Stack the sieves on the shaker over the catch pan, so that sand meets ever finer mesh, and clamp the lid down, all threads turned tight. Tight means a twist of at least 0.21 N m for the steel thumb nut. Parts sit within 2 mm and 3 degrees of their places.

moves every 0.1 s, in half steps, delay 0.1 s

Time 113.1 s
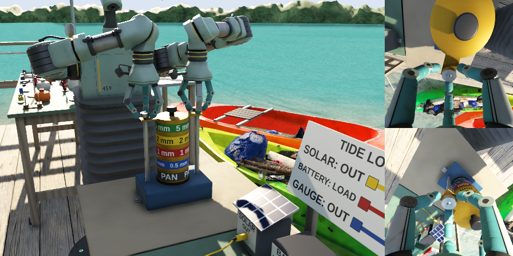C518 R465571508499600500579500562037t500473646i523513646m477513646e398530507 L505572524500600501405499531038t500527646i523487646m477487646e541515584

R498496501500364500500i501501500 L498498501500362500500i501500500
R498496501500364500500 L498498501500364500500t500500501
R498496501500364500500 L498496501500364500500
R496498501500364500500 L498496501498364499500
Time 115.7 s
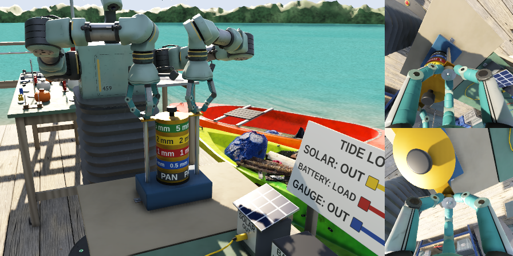C518 R466571508500600500440500420023t500481646i517510646m483509646e395515511 L505571524500600500600500496023t500520646i517490646m483491646e544528581

Rt500521488i473485482m526485482
Rt500521489
R495496503500504500500t500521489 L495494503500504500500
R495496503500522500500 L495496503500522500500e497504495
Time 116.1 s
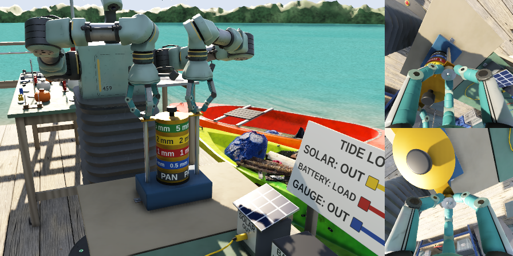C518 R466571508500600500440500420022t500481646i516509646m483509645e395515511 L505571524500600500600500496023t500520646i517491646m483491646e544528581

R495496503500546500500 L495496503500546500500
R495496503500578500500 L495496503501578498500
R495496503500604500500t500519490i474488484m523485485 L495494503501604498500t500486494i482511490m517506491
R495496503500620500500t500521489i472487482m526484483 L495494503500620500500t500484493i480513488m520507489
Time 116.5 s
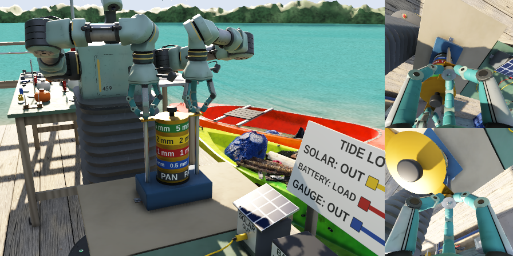C518 R466571508500600500418500442022t500481645i517508646m483510645e395516510 L505571524500600500594500465023t500520646i517490646m483492646e544527581

R495496503500626500500 L495496503500626500500t500487494i483511490m517505491
R495496505500628500500 L497494503500626500500m516505492
R495496505500628500500 L495494503498628499500
R495496505500628500500 L497494503500628500500m516505492
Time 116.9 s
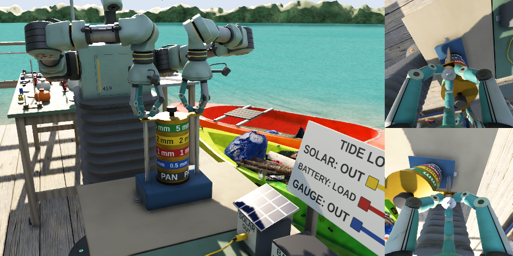C518 R466571508500600500401500514022t500481646i517508646m484510645e395518510 L505571524500600500544500410023t500520646i517490646m483491646e543523582

R497496503500626500500e508524494 L497496503500628500500i483511490
R496496505500626500500i472488482m525484483 L497494503500626500500
R497496503500628500500 L495494503500626500500t500486493i482512489m518505491
R497496503500628500500t500518491i475490485m522485486 L497496503500628500500t500487494i483512490m517505492
